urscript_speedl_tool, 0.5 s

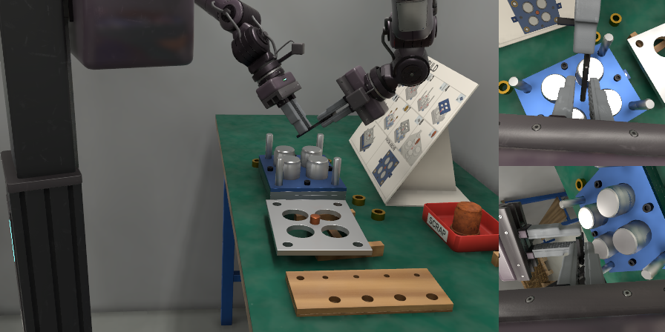R 174 325 1139, -69 64 32, 58 77 -28, 6. L 130 349 1158, 58 77 -28, -44 0 -90, 16. Base. Camera 488, 1 36 93, 100 -4 0

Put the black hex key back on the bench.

speedl(in_tool([0.000, 0.000, 0.000, 0.00, 0.00, 0.00]), a=5) # right
rq_move(255) # right
speedl(in_tool([0.001, 0.001, 0.006, 0.00, 0.00, 0.00]), a=5) # left
rq_move(255) # left
set_base([0.000, 0.000, 0.000])
